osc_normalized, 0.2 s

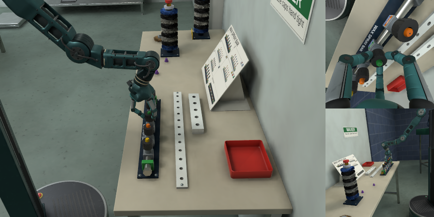R 495 -194 109, 20 -6 -98, 93 -28 21, 34, tips 0 -27 152, 20 11 152, -22 13 152. Base. Camera 143 -1209 895, 31 75 -58, 92 -40 -3

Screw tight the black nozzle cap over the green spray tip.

[0.001, -0.003, -0.002, -0.004, -0.002, -0.662, 0.75, 0.000, 0.000, 0.000, 0.000, 0.000, 0.000, 0.000, 0.000, 0.000, 0.000, 0.000, 0.000]
